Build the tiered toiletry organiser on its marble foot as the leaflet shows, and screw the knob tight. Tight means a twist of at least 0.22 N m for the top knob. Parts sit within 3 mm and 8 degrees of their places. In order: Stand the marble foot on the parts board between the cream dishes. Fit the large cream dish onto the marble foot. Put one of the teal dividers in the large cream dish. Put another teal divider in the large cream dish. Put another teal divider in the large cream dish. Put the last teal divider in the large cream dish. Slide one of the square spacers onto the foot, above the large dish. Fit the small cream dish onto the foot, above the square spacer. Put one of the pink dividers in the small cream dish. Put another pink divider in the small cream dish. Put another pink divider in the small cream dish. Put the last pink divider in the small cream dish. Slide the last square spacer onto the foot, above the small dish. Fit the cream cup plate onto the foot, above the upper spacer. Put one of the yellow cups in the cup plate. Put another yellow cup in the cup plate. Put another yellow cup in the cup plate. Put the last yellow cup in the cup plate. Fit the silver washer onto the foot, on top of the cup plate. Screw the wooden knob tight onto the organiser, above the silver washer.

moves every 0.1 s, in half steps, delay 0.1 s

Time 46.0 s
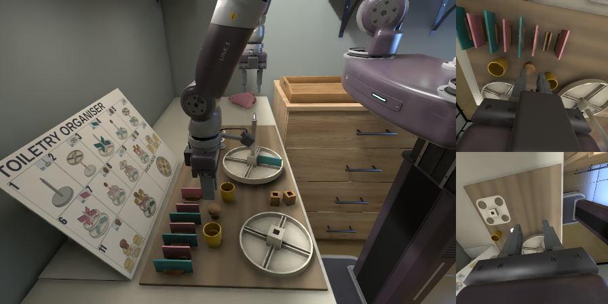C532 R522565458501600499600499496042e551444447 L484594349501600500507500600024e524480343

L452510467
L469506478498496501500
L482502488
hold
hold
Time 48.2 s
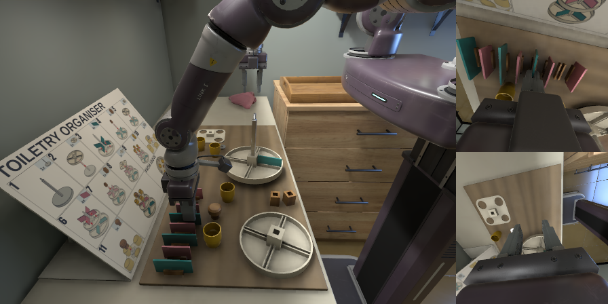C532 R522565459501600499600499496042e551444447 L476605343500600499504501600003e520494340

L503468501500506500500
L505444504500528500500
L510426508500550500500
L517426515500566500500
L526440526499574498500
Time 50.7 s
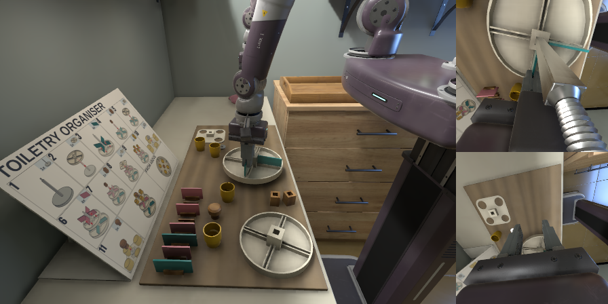C532 R522565459501600499600499496042e551445447 L512596384500600500594500466003e537475370

L502514499
L502516499
L503512498
L503506498
hold
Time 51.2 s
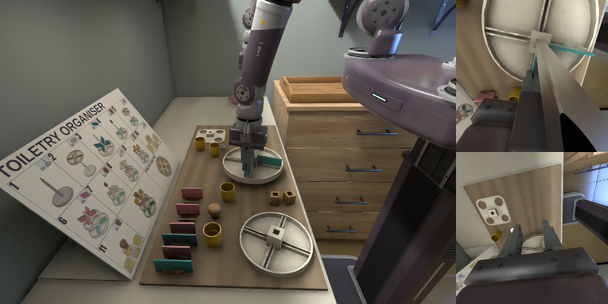C532 R522565459501600499600499496042e551445446 L513599384500600500594500466003e536478370

L501500497
hold
L502498499498500501500
hold
hold
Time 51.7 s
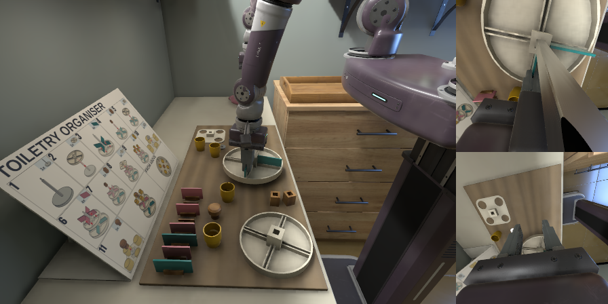C532 R522565459501600499600499496042e551445446 L512599384499600499594500466003e536478371

L503500498500500500513
hold
hold
L501498497
L501496497
L502484499
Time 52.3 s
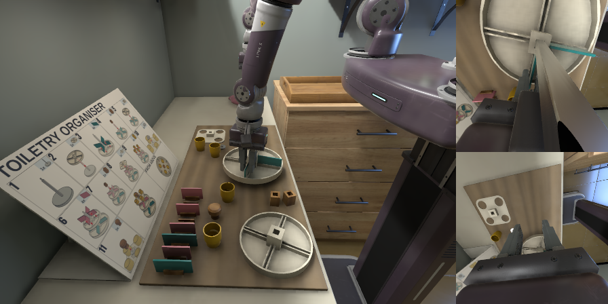C532 R522565459501600499600499496042e551445446 L513599384500600499594500466016e536478371

L499472496500496500500
L488468479500480500500
L475470459501462502508
L461478437502442499500
L449484423502428499500
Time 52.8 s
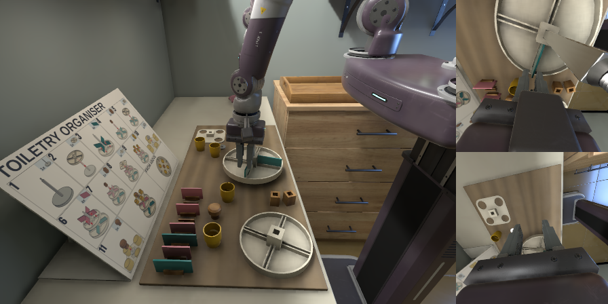C532 R522565459501600499600499496042e551445446 L508593378499600500599501487024e534472363

L446492418500422500500
L448494417498422501500
L448496417498422501500
L448496417498422501500
L448496417500422500500
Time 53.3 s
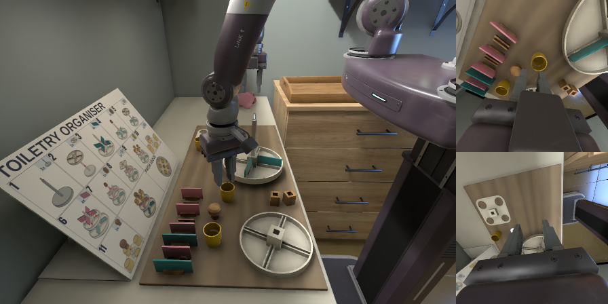C532 R522565459501600499600499496042e551444447 L493591356500600500582500558024e527474347

L446496418500422500500
L447500420498422501500
L449504423498426501500
L460512435498438501500
L470520450498452501500
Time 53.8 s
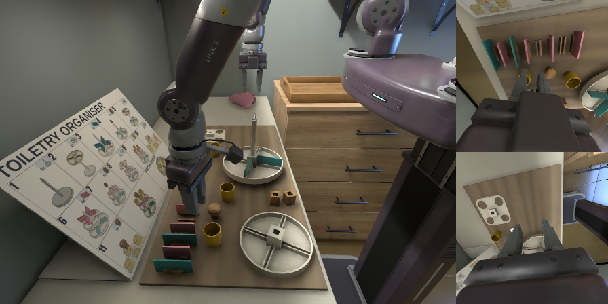C532 R522565458501600499600499496042e551444447 L479591334500600500523500597024e522481333

L481522472499472503500
L492518488499490503500
L501510497498498501500
hold
hold
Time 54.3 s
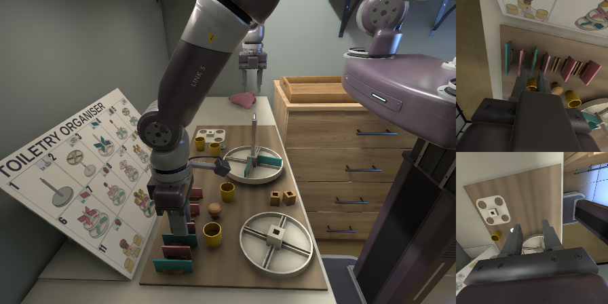C532 R522564458501600499600499496042e551444447 L476596329500600499504501600024e521486330

L502498499
hold
hold
L502512499
L503526501
L503532501
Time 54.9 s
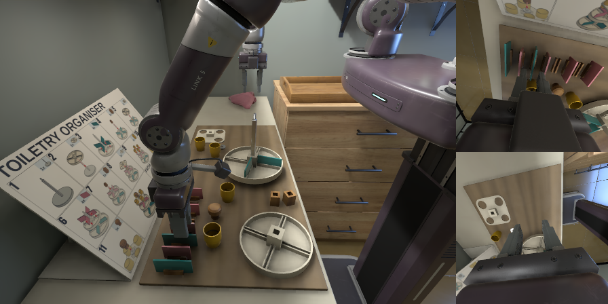C532 R522564458501600499600499496042e551444447 L476599329500600499505501600024e520489330

L502532499
L502526499
L502514499
L503506501
hold
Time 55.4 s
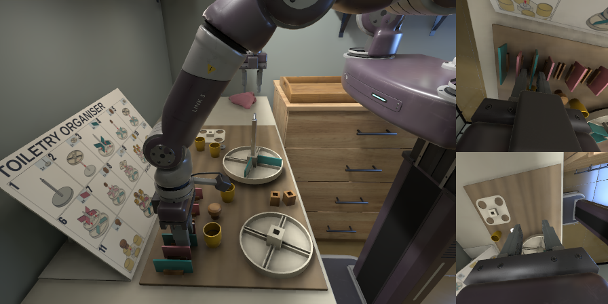C532 R522564458501600499600499496042e551444447 L475605329500600499505501600024e520494331

L502498499
L502498499500500500476
hold
hold
hold
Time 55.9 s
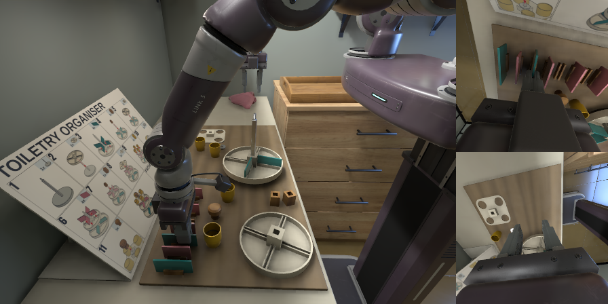C532 R522565458501600499600499496042e551444447 L475605329500600499505501600003e520494331

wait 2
L502482499
L504462502501498502500
L508442516500486500500
L511432536500474500500
L518442567502466499500
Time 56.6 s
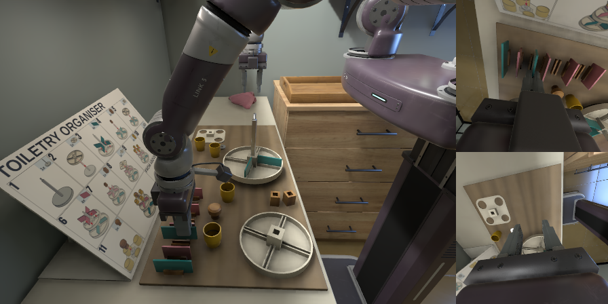C532 R522564458501600499600499496042e551444447 L476596331499600499497501600003e522483333

L524462592501464497500
L527480602501466497500
L529492606502468499500
L529496606502470499500
L529496606502470499500
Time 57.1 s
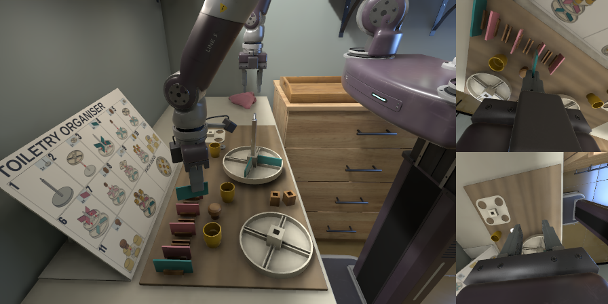C532 R522565459501600499600499496042e551445446 L482589357500600499466501594003e526478350

L527496607503470501500
L529496606503470501500
L529496606502470499500
L529496606500470500500
L530498604500470500500
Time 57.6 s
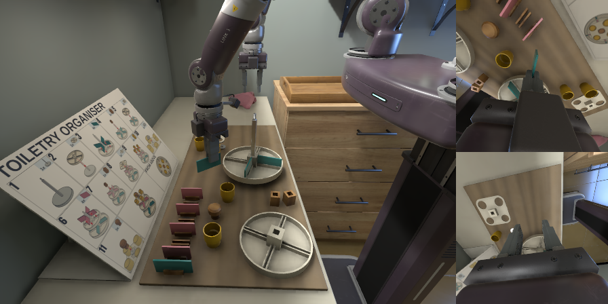C532 R522565459501600499600499496042e551444446 L489588386500600499441501580003e532480368

L532498603503470501500
L538498602503470501500
L547498596503470501500
L563498585503468501500
L579498565502468499500
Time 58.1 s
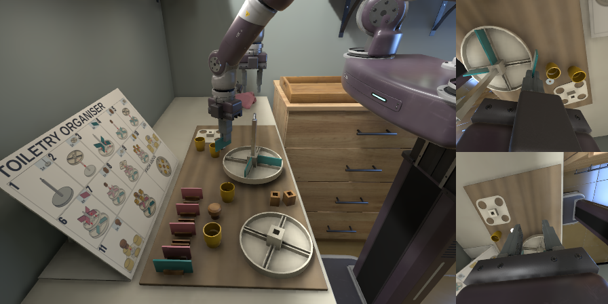C532 R522565459501600499600499496042e551444446 L499588414500600499420500560003e541484383

L589498530500470500500
L590500498500470500500
L576514477502476499500
L555526471501482497500
L530526480499490498500
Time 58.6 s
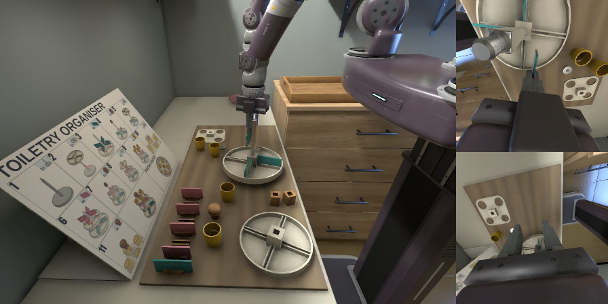C532 R522564459501600499600499496042e551445446 L521590418499600500407499537003e550477387

L512522492
L503512498
hold
L502498496
hold
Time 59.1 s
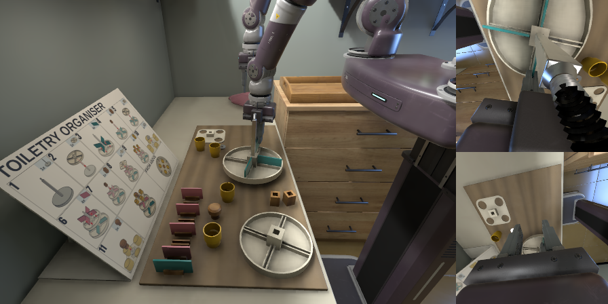C532 R522565459501600499600499496042e551445446 L523594416500600499406500534003e550479387

hold
hold
L500502493
L498506487503500501500
L499510491
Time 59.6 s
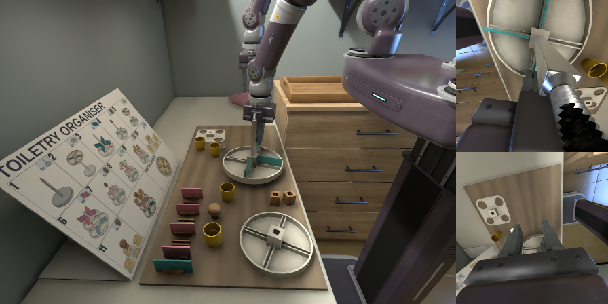C532 R522565459501600499600499496042e551445446 L523595415500600500406500534003e549480387

L499510496
L502512499
L503516498
L503514498500498500500
L501506497
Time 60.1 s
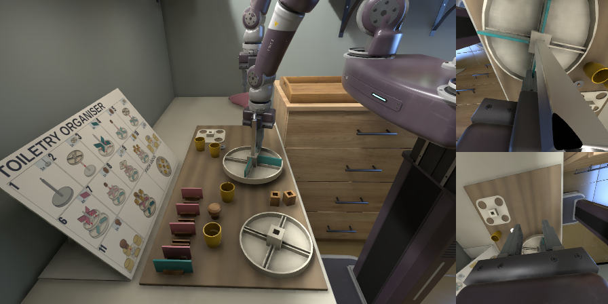C532 R522565459501600499600499496042e551445446 L523599415500600500406500534003e548483387

L501500497
hold
hold
L502500499500500500513
hold
hold
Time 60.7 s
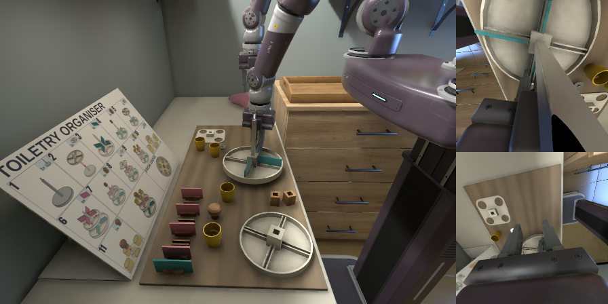C532 R522565459501600499600499496042e551445446 L523600415500600500406500533016e548483387

hold
L503488498
L503472498501502502500
L502446499501508502500
L503418498500516500500
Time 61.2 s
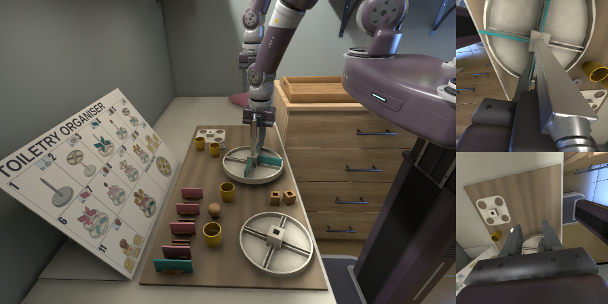C532 R522565459501600499600499496042e551445446 L523594415499600501407499536016e549478386

L503398498499522498500
L503390498499524498500
L500390493499526498500
L495392482499530498500
L485410462497532499500
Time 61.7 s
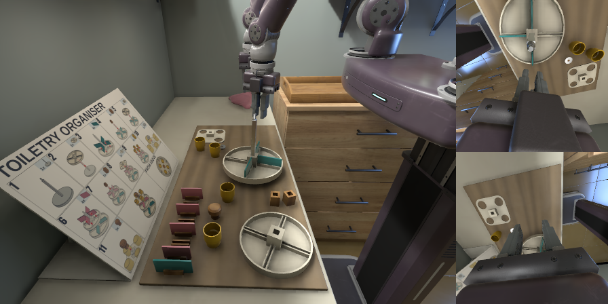C532 R522565459501600499600499496042e551445446 L522565413500600501418499557016e555457378

L473442437497534499500
L463476419500532500508
L456506407500530500500
Re500500500 L454526401497528499500e458502461
L454534401498526501500
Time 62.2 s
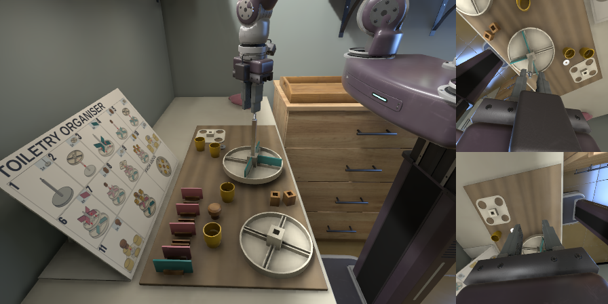C532 R522565458501600499600499496042e551445446 L512560392500600501438500579024e550451365

L455536403498524501500
L457534402498524501500
L457534402498524501500
L457536402498524501500
L457536402498526501500
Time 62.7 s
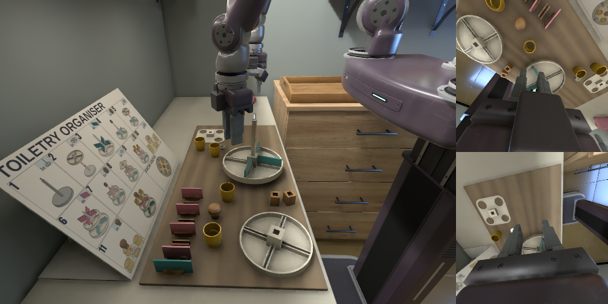C532 R522565459501600499600499496042e551445447 L500570366501600500458500591024e538457352

L454536401498526501500
L454536401499524503500
L455534403499524503500
L457534402498524501500
L457536402497524502500
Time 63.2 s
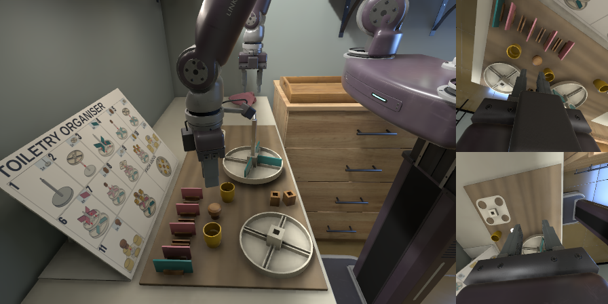C532 R522565458501600499600499496042e551445447 L487580339501600500481500598024e529467337

L456538404498526504500
L456540407499524503500
L462542417498520501500
L469544432498518501500
L482540454499512503500
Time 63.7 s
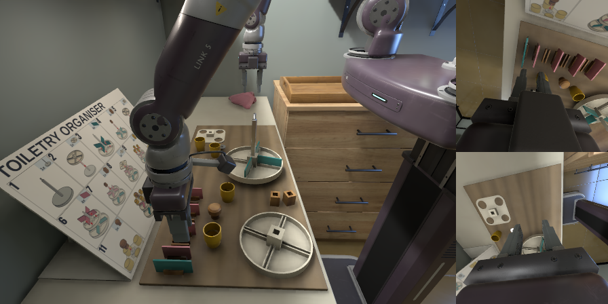C532 R522564458501600499600499496042e551444447 L476592317501600500502500600024e522482323

L492530477
L497518492
L501506497498502501500
hold
hold
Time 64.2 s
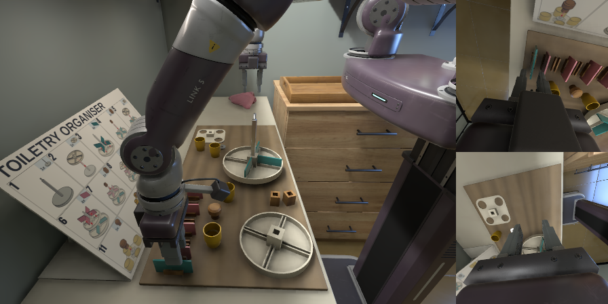C532 R522564458501600499600499496042e551444447 L475596313500600500505500600024e521487321

L503512501
L503526501
L503532501
L503532501
L502524499
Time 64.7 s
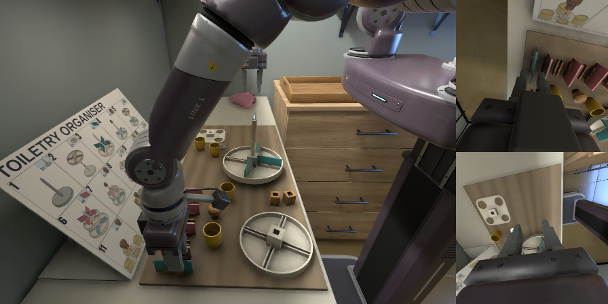C532 R522564458501600499600499496042e551444446 L475603314500600500505500600024e520493321

L502514499
hold
hold
hold
L503498501498500501476
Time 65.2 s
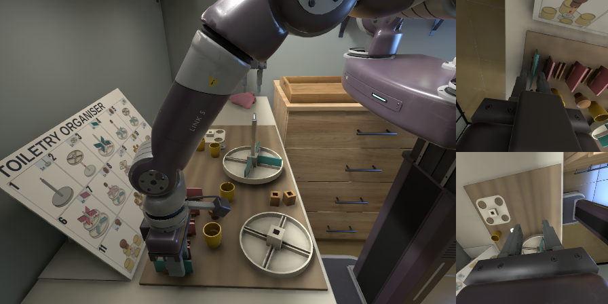C532 R522564458501600499600499496042e551444447 L475605314500600500505500600024e520495321

hold
hold
hold
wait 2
L502482499
L500462500500504500500
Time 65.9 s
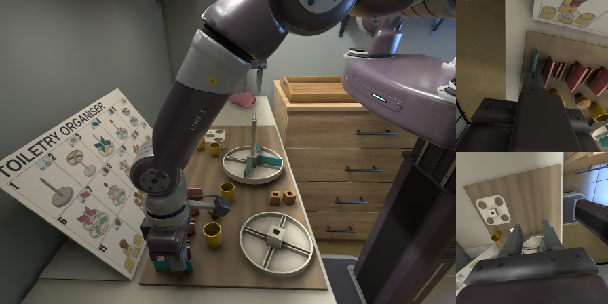C532 R522565458501600499600499496042e551445447 L475605314500600499505501600003e520493321

L503438505500532500500
L507420514500562500500
L511420528502578499500
L516432542501584497500
L517448558499584498500
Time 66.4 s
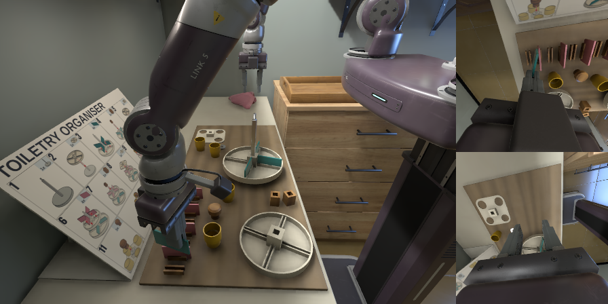C532 R522564458501600499600499496042e551445447 L477587318499600500550501587003e524477325

L521464575500584500500
L528480589500584500500
L532490599502584499500
L532494603502582499500
L532496603500582500500
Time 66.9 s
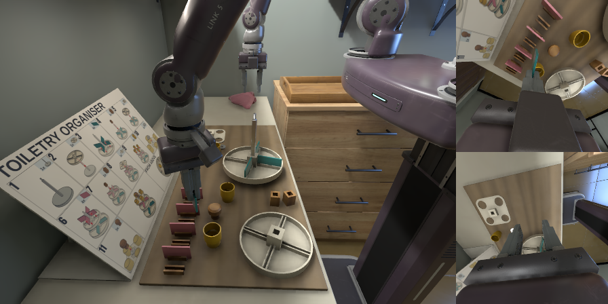C532 R522565458501600499600499496042e551445446 L483580341499600500597501524003e528469340

L533498605500584500500
L533496605502584499500
L533496605502582499500
L533498605502582499500
L532498603502584499500
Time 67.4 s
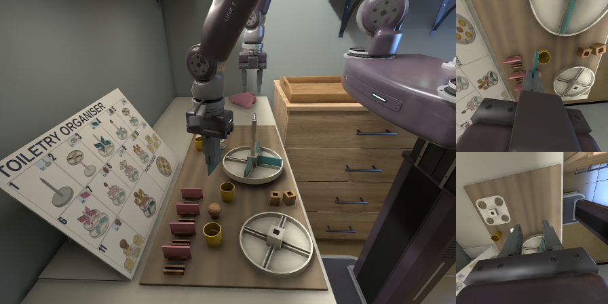C532 R522565459501600499600499496042e551445446 L491580370499600499585500448003e533468358

L532498603502584499500
L530504600503582501500
L529512591503582501500
L523524576501582502500
L521538561500580500500
